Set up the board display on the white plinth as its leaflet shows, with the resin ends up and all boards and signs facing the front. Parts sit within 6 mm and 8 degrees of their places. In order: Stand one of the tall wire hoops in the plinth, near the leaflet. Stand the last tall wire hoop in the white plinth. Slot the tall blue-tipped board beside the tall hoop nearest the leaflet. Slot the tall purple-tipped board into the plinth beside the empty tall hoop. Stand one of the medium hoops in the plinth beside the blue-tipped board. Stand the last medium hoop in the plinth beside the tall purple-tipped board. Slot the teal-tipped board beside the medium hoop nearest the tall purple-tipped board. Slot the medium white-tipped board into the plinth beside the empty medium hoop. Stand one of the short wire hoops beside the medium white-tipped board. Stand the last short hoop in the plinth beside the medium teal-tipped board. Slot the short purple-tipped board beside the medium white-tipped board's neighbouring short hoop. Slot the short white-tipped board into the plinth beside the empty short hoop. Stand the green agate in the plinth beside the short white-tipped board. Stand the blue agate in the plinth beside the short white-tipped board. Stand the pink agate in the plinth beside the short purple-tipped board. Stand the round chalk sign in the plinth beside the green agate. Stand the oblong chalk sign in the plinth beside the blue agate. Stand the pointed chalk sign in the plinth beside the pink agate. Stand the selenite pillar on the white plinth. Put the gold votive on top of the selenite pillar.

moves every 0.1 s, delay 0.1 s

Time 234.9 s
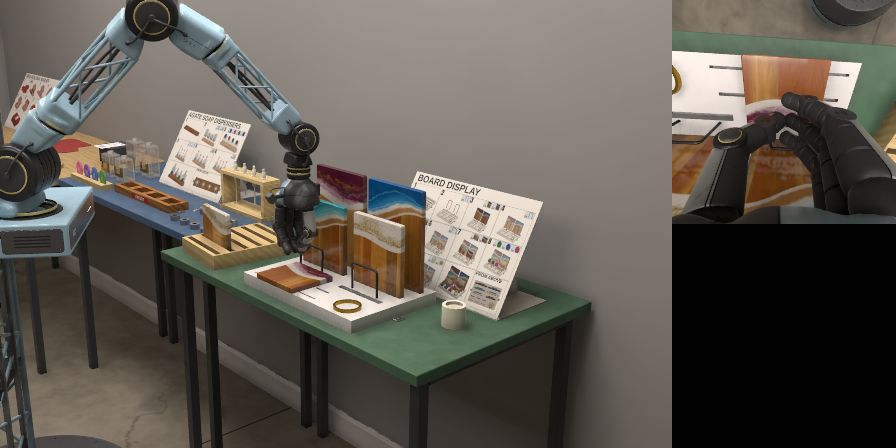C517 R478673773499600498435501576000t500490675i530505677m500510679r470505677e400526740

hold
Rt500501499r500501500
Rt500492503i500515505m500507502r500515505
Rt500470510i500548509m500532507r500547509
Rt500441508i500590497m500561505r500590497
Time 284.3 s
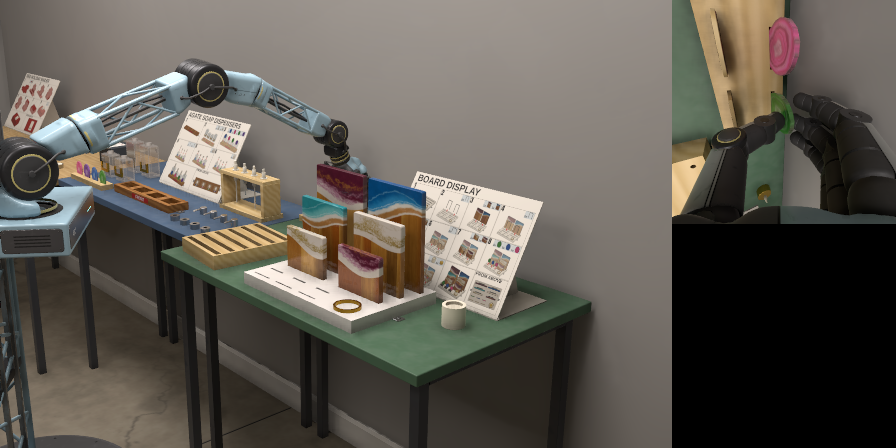C517 R521684901534590527571457556002t500490675i530520678m500515678r470521678e413577817

Rt500516492
hold
hold
hold
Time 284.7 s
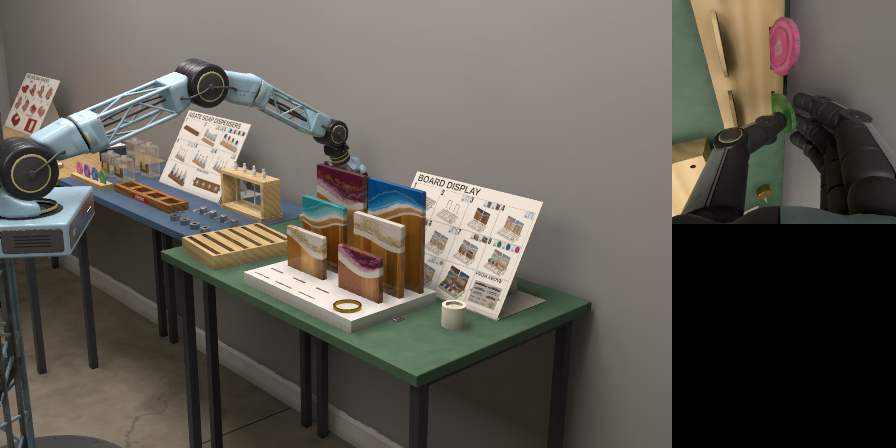C517 R521684901534590527571457556002t500492675i530520678m500517678r470521678e413577817

hold
R500499500
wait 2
R500489500
R499480499
R497474495
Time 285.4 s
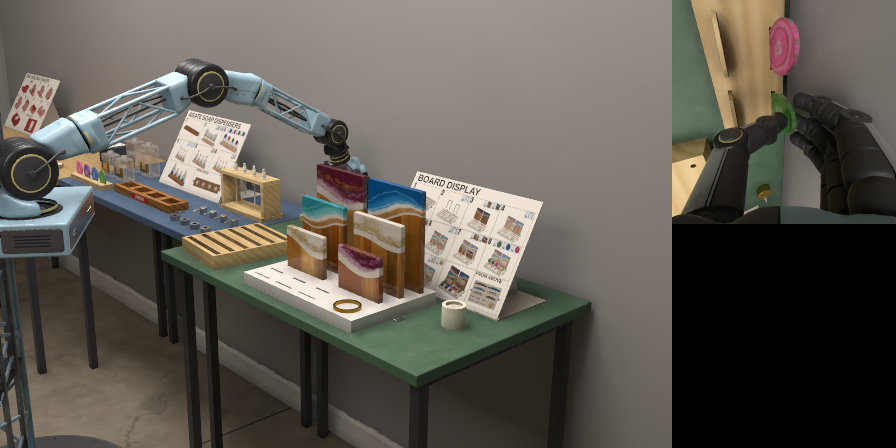C517 R521682901534590527571457556002t500493674i530520678m500517678r470521678e413576817

R493475488
R487476479
R481476470
R475479462500500500500
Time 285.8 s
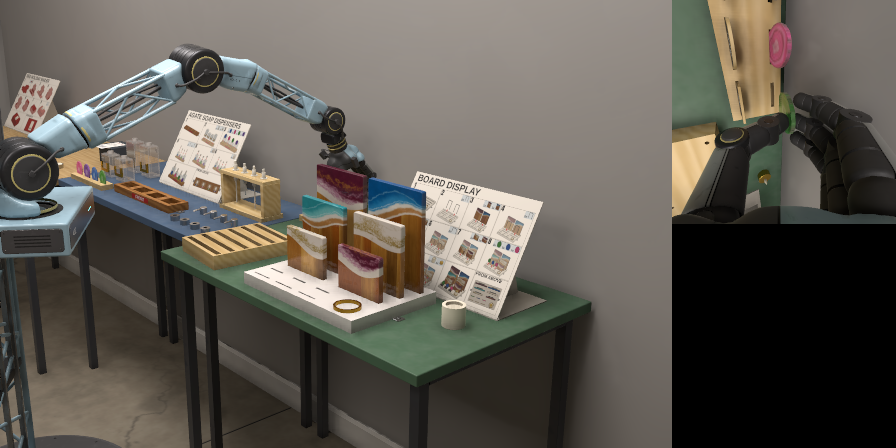C517 R518672897534590527571456556000t500496673i530520678m500518678r470521678e410564813

R472482457
R469485454
R468487453
R467490453499500500500
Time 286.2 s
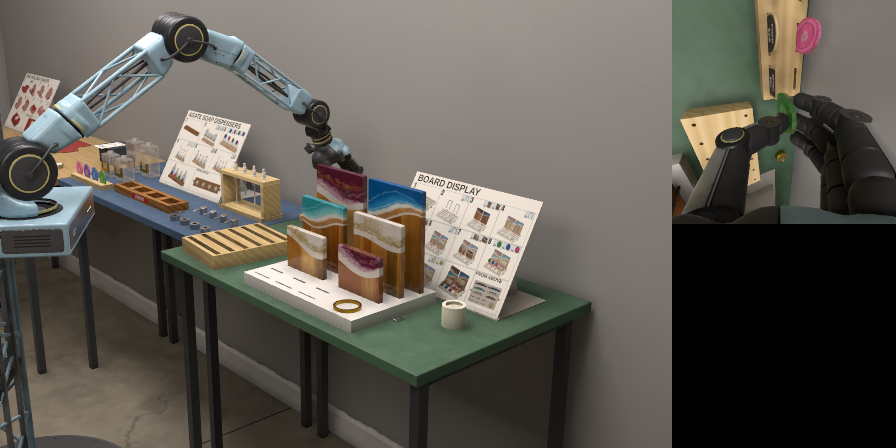C517 R507664880535589528570455556000t500496673i530520678m500518678r470521678e402543802

R467491453
R467492453
R468493453
R468493453
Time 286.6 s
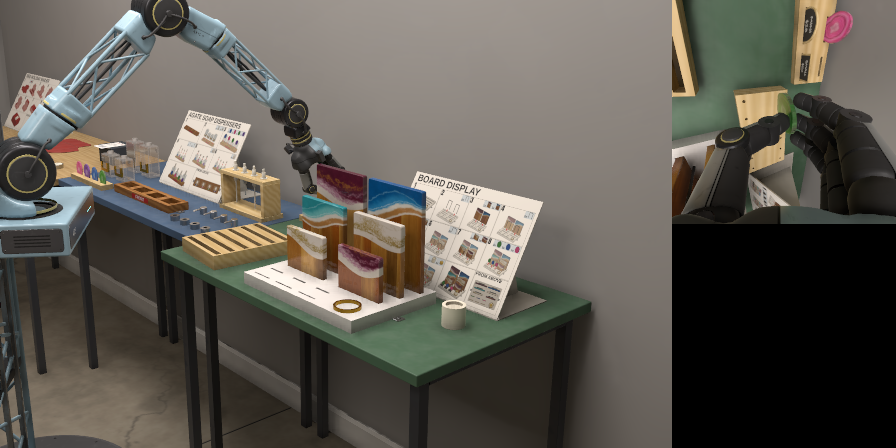C517 R493660860536589527570455556000t500496673i530521678m500519679r470521678e393528790

R468493453500499501500
R468493453
R468493452
R468494453
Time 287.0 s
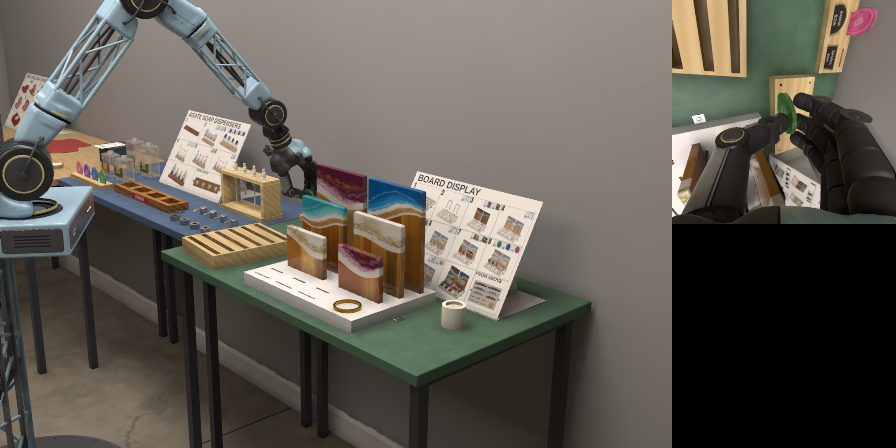C517 R479658840536589528569455556000t500496673i530521678m500519679r470521678e385516776

R469494452
R470495451
R472495451499500500500e476484472
R475498452e478487476
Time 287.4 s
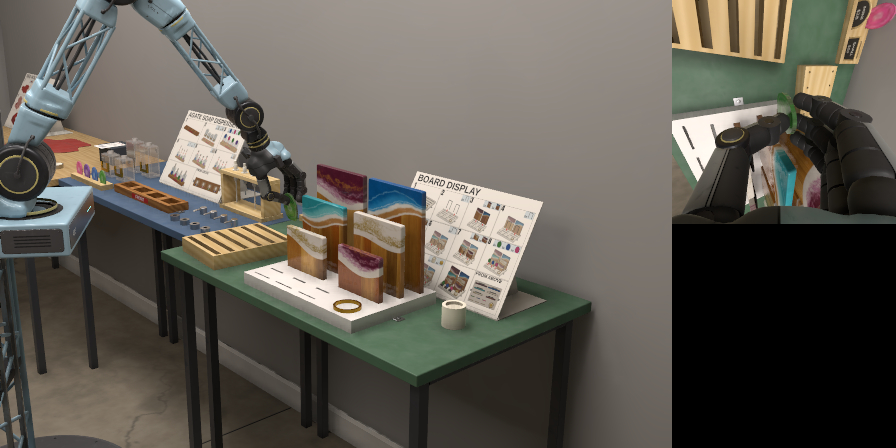C517 R466655820536589527569455556000t500496673i530521678m500519679r470521678e375508761

R480502454e484491474
R488508456e495498472
R495513461e505503471
R502519466e516509471
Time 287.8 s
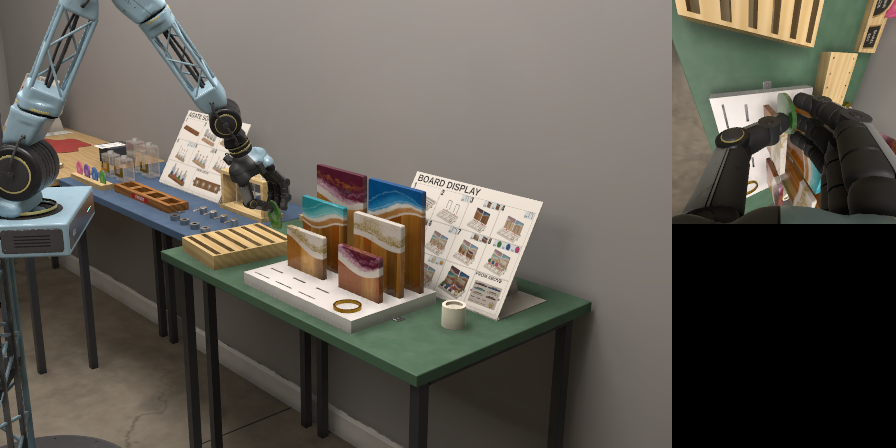C517 R457656801537589527569455557000t500496673i530521678m500519679r470521678e368504750

R506526469e524514472
R509528475e527516477
R508527483501500500500e525516483
R505520491e519513489
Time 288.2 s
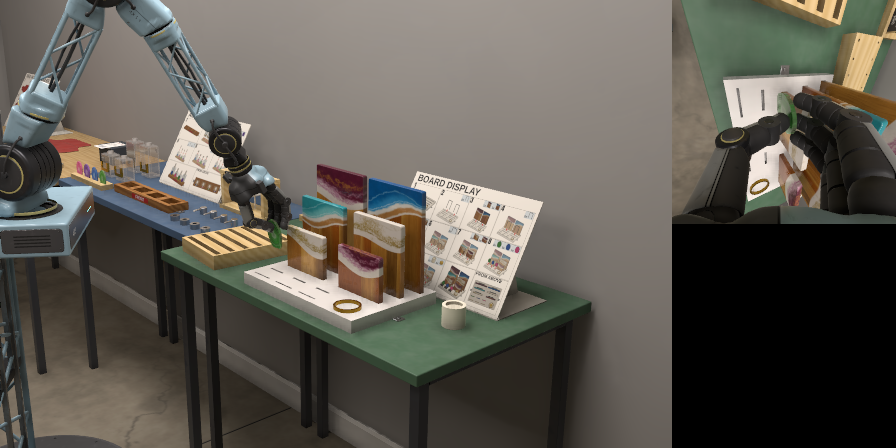C517 R459666788536589527569455557000t500496673i530521678m500519679r470521678e377509738

R502516495
R501510497
R500505499
hold
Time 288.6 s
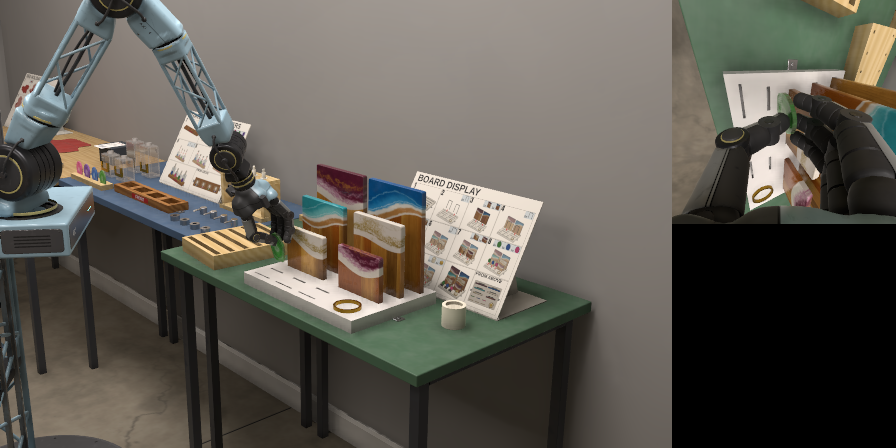C517 R461673785536589527569455556000t500496673i530521678m500519679r470521678e383513735

hold
hold
R500499499500500502500
R500498498501500505500
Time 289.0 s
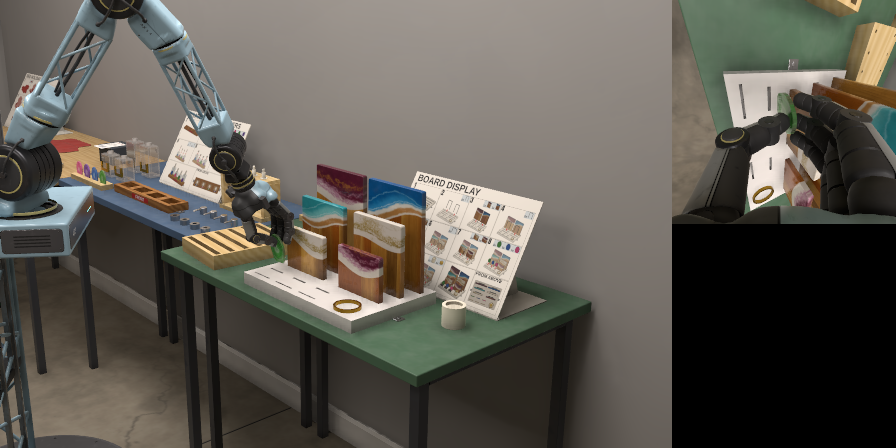C517 R460673785536589527569455556000t500496673i530521678m500519679r470521678e384514735

R501498498502500507500
R501498498502500507500
R501499498502500507500
R500499498502499507500
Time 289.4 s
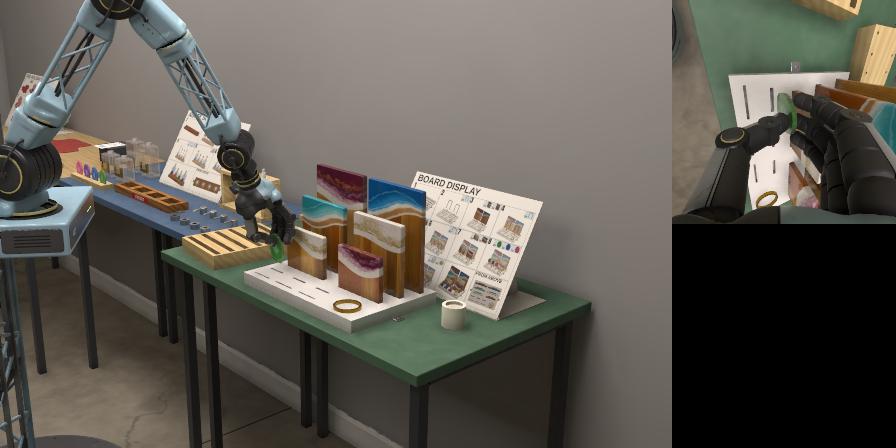C517 R461673784528592529573460556000t500496673i530521678m500519679r470521678e384514734

R501498498502499507500
R501498498502500506500
R500498499501500505500
R500499499501500503500
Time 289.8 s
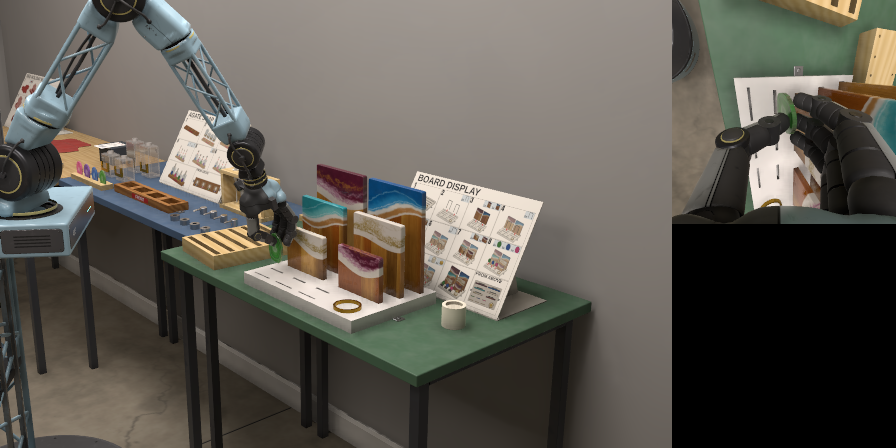C517 R461672784519593532576466555000t500496673i530521678m500519679r470521678e385515733

hold
hold
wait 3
R499500500
hold
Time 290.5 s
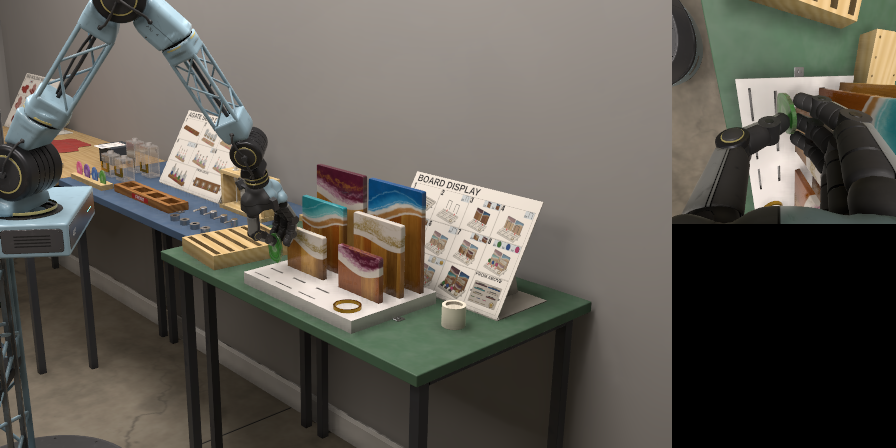C517 R461672783517593533577467555000t500496673i530521678m500519679r470521678e386516732

hold
R500500500
hold
R501501500
R503504499500500501500
R504507499501499502500
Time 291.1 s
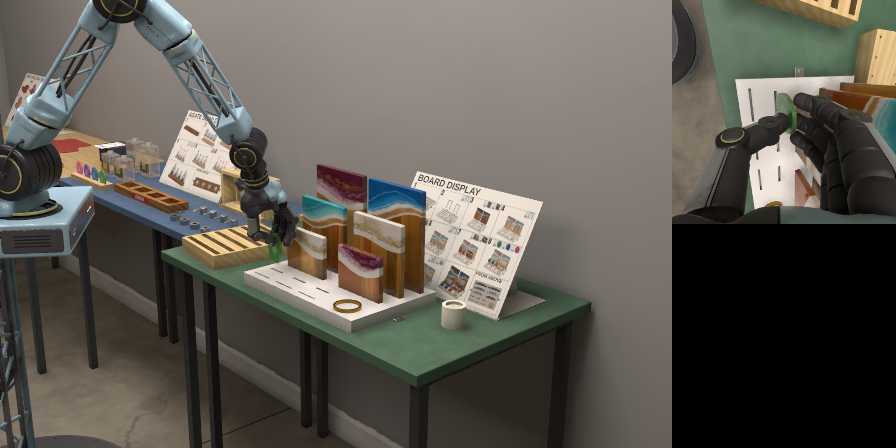C517 R461673783517593533577467555000t500496673i530521678m500519679r470521678e386516732

R504507499503499504500
R503505499504498506500
R501503499
R500503500
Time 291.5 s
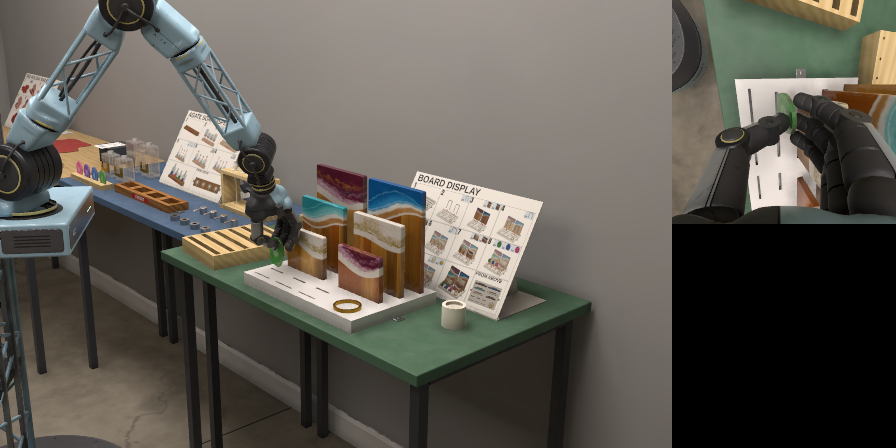C517 R462675783510593536578470555000t500496673i530521678m500519679r470521678e390519729

hold
hold
R499501499
hold
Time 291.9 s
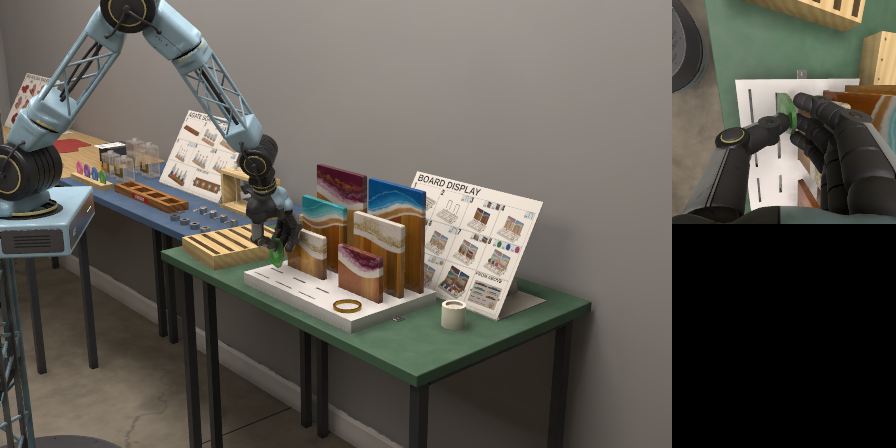C517 R462676783510593537578470555000t500496673i530521678m500519679r470521678e391520728

R498501498
R498501498
R497501497
R497500498
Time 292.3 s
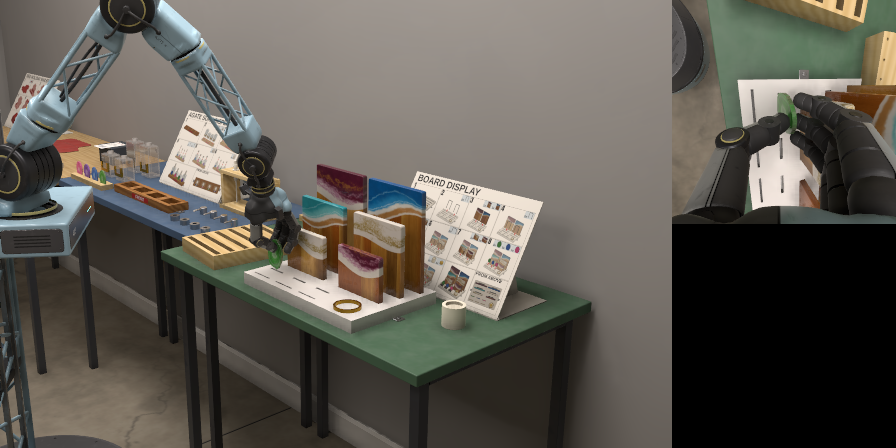C517 R461677783510593537578470555000t500496673i530521678m500519679r470521678e391520728

R498500498
R498501498
hold
hold
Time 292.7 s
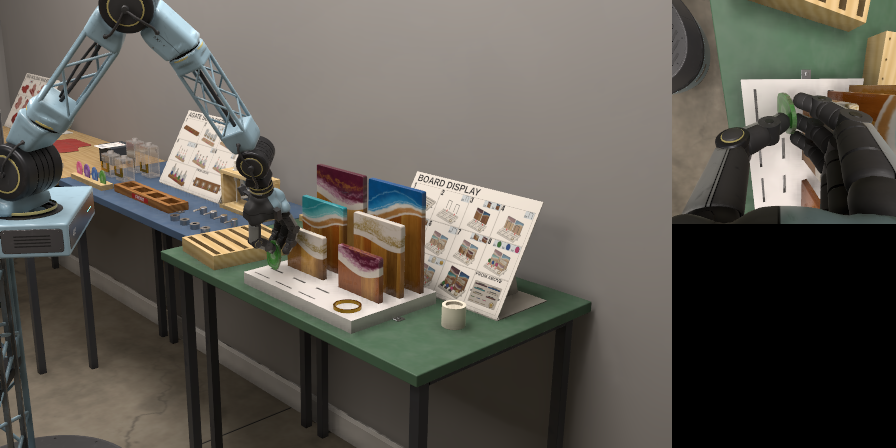C517 R460677782510593536578470555000t500496673i530521678m500519679r470521678e391520727

hold
R501500501
R502501502
R503502503
R503503503
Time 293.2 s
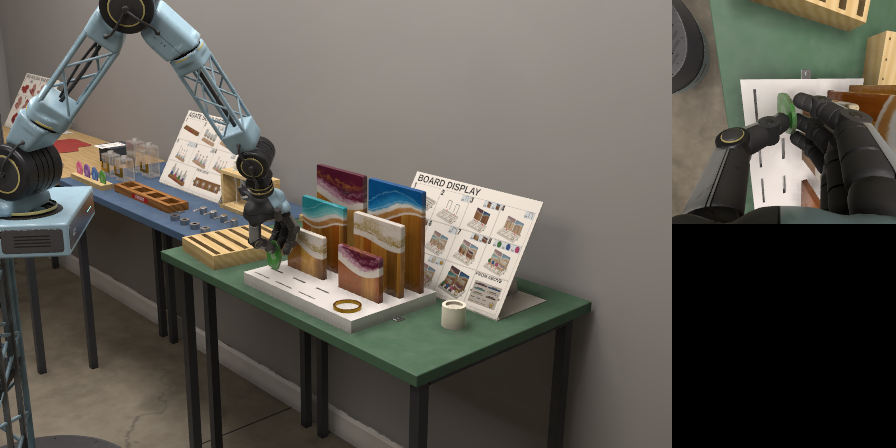C517 R461677782510593537578470555000t500496673i530521678m500519679r470521678e391521727

R502503502
R501502501
R501502501
R500500500
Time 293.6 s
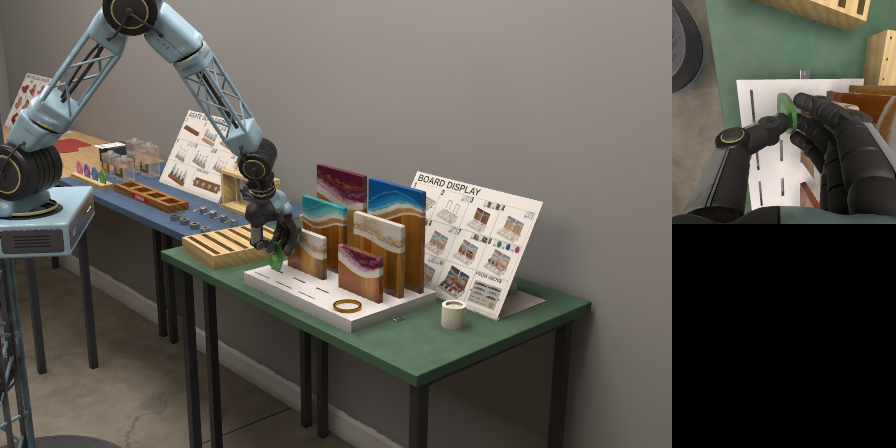C517 R461678783510593537578470555000t500497673i530521678m500519679r470521678e393522728

hold
hold
hold
hold
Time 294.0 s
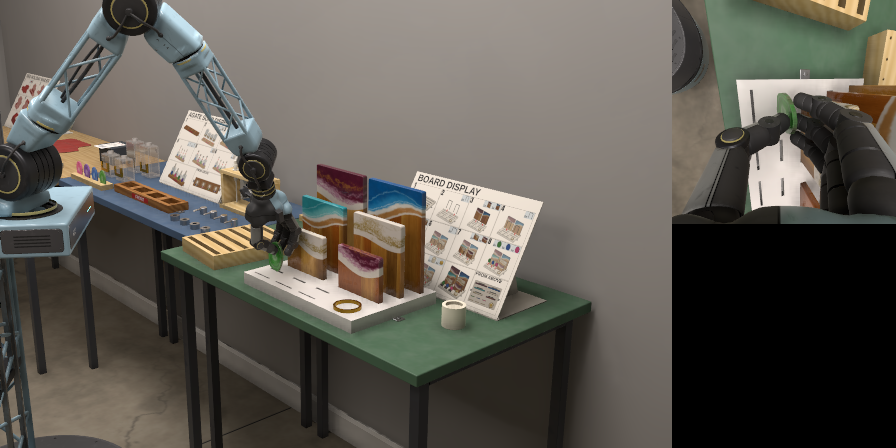C517 R461678783510593537578470555000t500497672i530521678m500520679r470521678e393522728

hold
R500499501t500497501m500491497
Rt500501500m500499500
R500499500t500500499i500501500m500501500r500501500
Rt500501499
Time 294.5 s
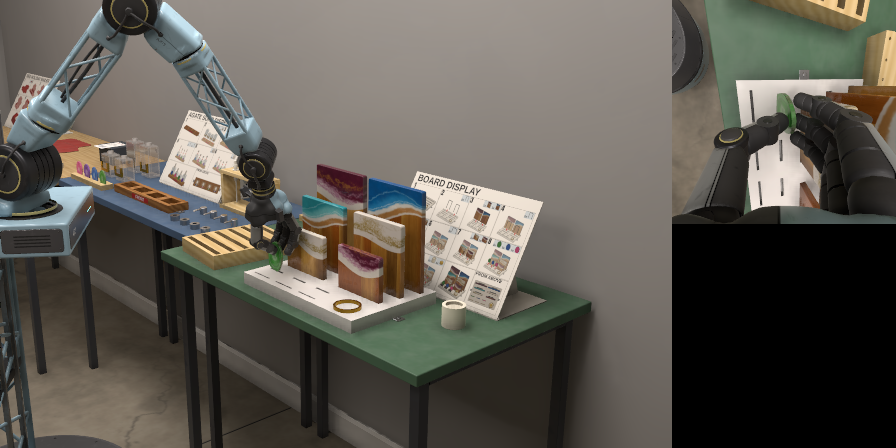C517 R461678783510593536578470555002t500495673i530521678m500520679r470521678e392521728

Rt500500499i500502500m500501499r500502500
Rt500499500i500502500r500502500
Rt500494500i500505500m500504499r500505500
Rt500486502m500505500
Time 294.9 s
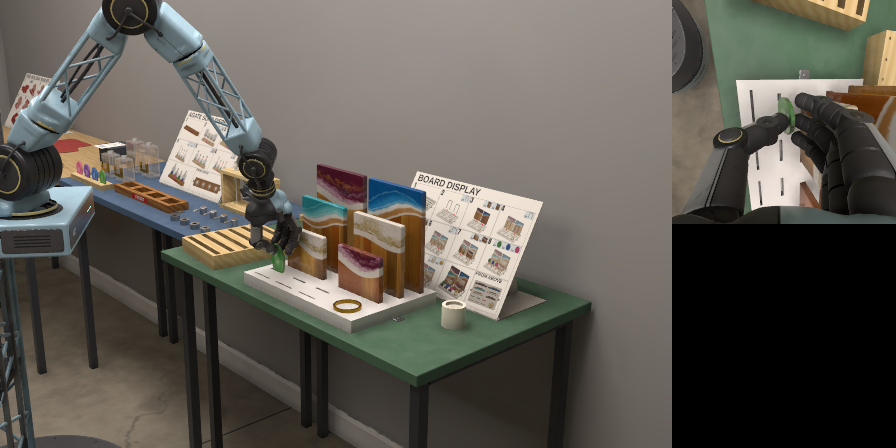C517 R461678783510593537578470555005t500494673i530523678m500522678r470523678e392521728

Rt500484503i500502500m500503500r500503500
Rm500499500r500499500
Ri500498500m500497500
Ri500497500m500496500r500498500
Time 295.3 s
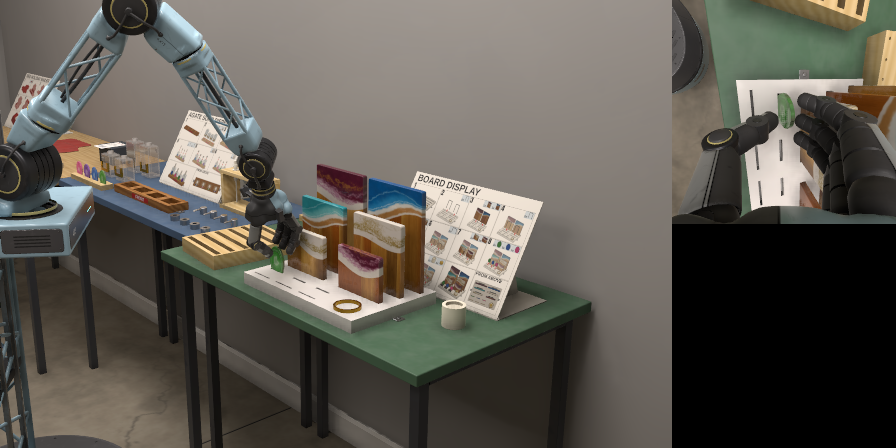C517 R461678783510593537578470555022t500479675i530526678m500525678r470526678e392521728

Ri500497500m500497500r500498500
R500498500i500497500r500497500
R500490498r500497500
R499481497
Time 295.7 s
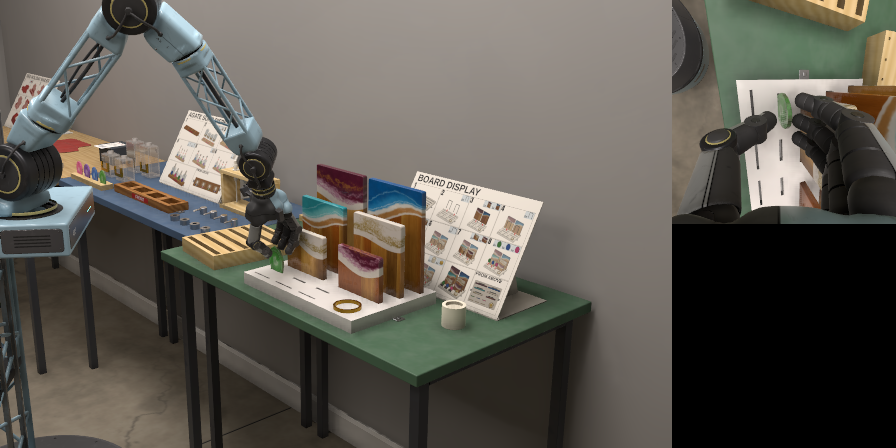C517 R461677783510593537578470555021t500478676i530522678m500522678r470523678e392521728

R497476499i500499500
R496474505r500499500
R494474515t500499500
R492474526500500499500
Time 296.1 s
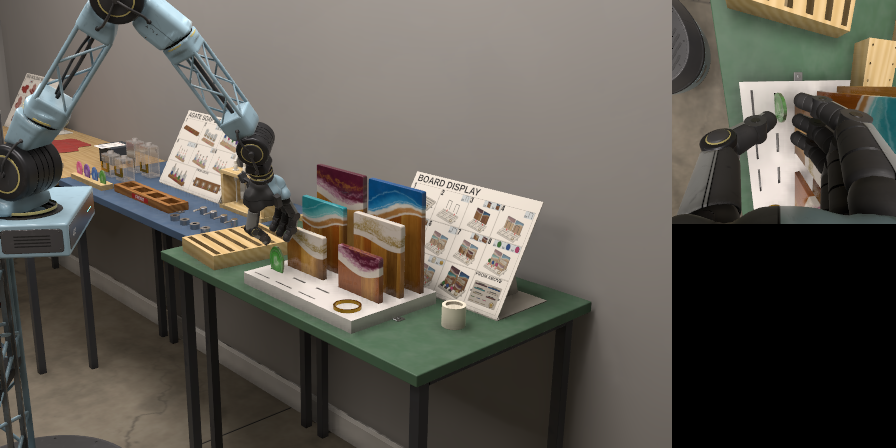C517 R460667784511592537578469555021t500478676i530521678m500521678r470521678e385516729

R493477537500500498500
R494481544499500498500
R499488550499500498500
R503493553499500497500
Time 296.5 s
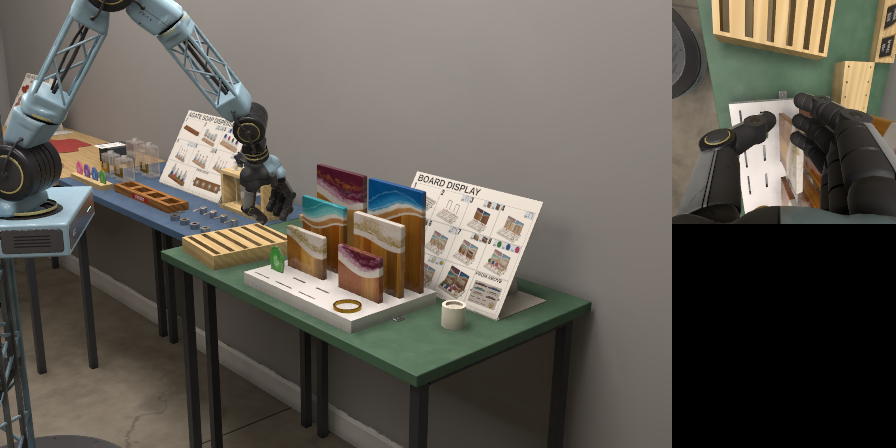C517 R458658800513593536577468555021t500477676i530521678m500521678r470521678e379510738

R507500553499500497500
R510503552499500497500
R511505552499500497500
R513505552499500497500
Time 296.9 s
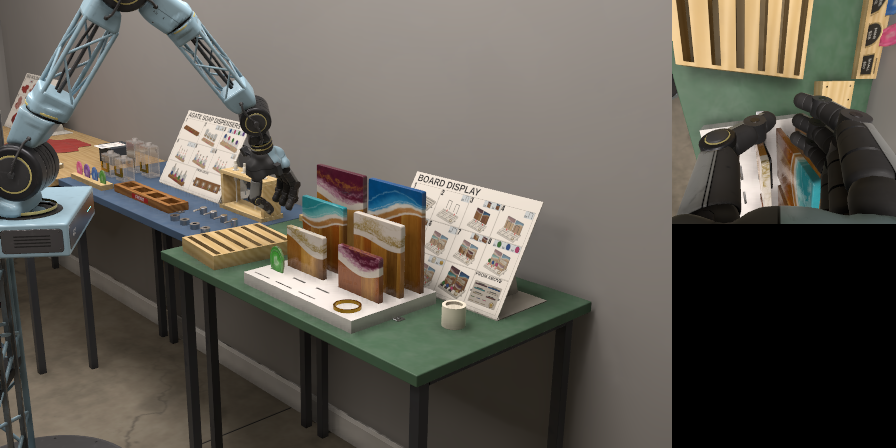C517 R461658822516593534576466556021t500477676i530521678m500521678r470521678e382511752

R514505552499500496500
R514506553499500496500
R514506553499501496500
R515506553499501496500
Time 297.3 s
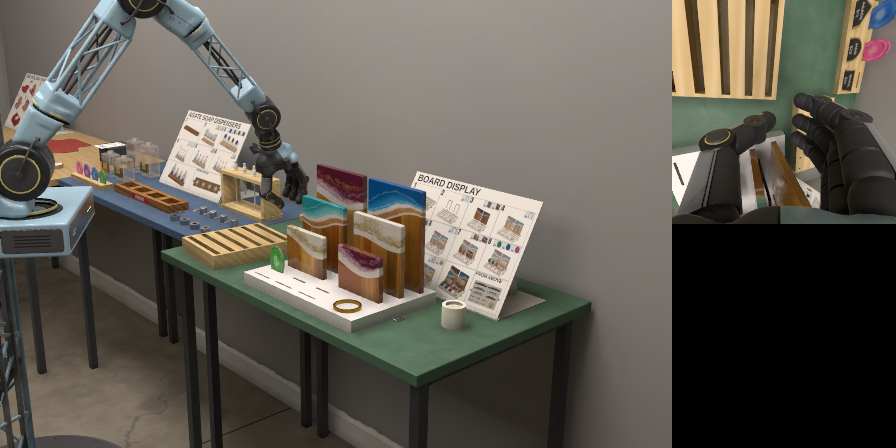C517 R467660844520592533574464556021t500477676i530521678m500521678r470521678e386516769

R515506554499500496500
R515506553499500496500
R515506553499500496500
R515506553499500496500
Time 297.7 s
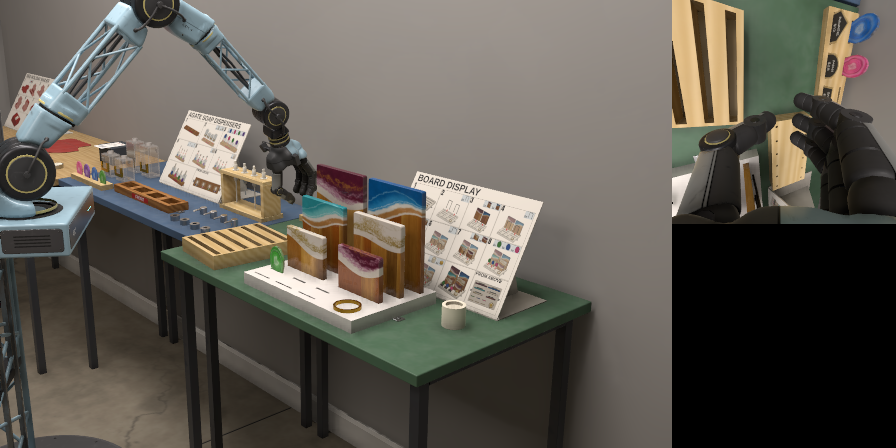C517 R474663867524592531573462557021t500477676i530521678m500521678r470521678e389523787

R515507553499500496500
R515507553499501496500
R515507553500501496500
R515507553500500496500
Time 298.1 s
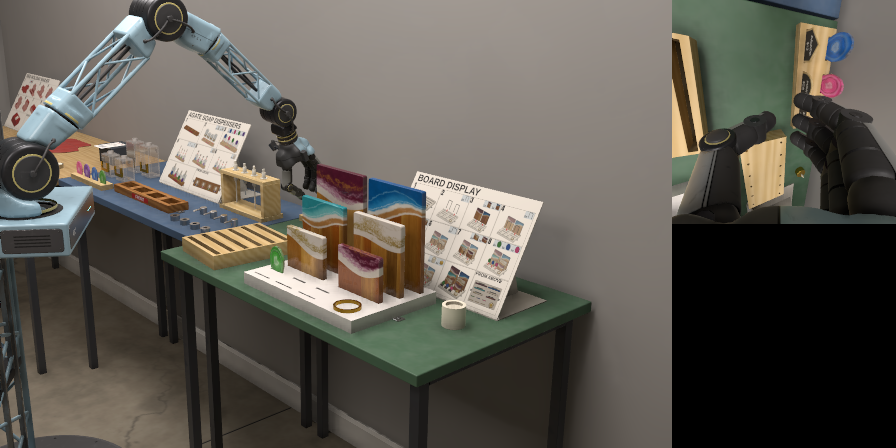C517 R480666889528591529571460557021t500477676i530521678m500521678r470521678e390533805

R516508552499500496500
R516508553499500496500
R515507552
R515506550500500497500
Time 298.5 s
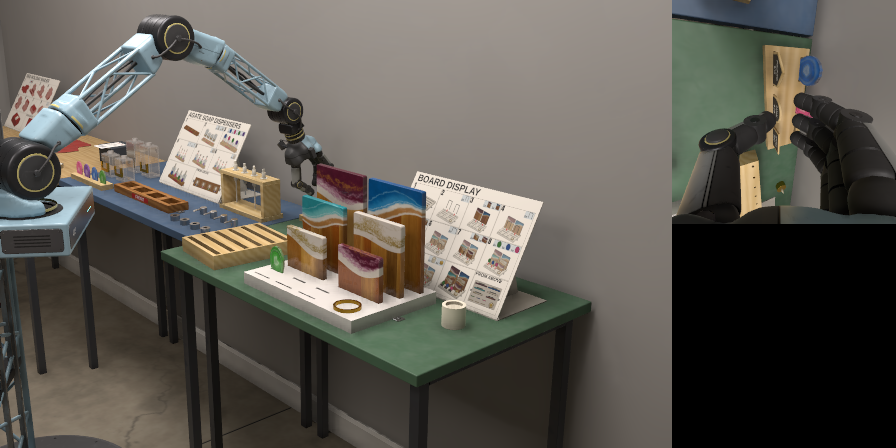C517 R486669912531591528570458558021t500477676i530521678m500521678r470521678e391548822

R514507544
R511508538501500498500
R510508527
R507507518
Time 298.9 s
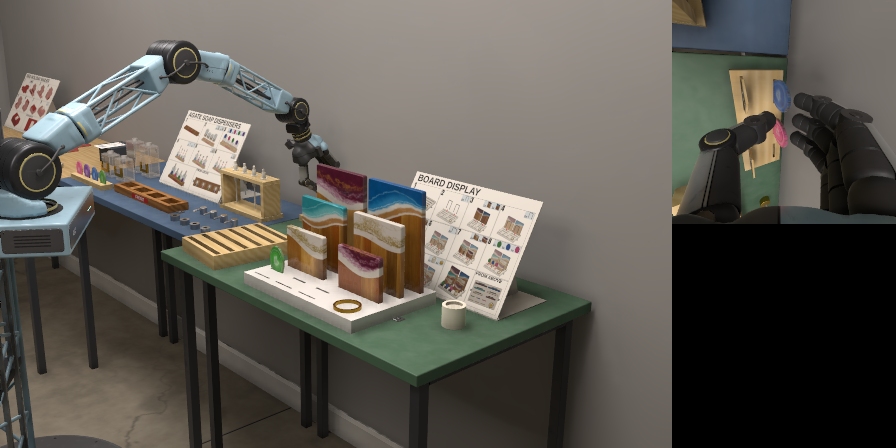C517 R491672930533590528569457558021t500477676i530521678m500521678r470521678e393565834

R504507510
R502506504
hold
hold
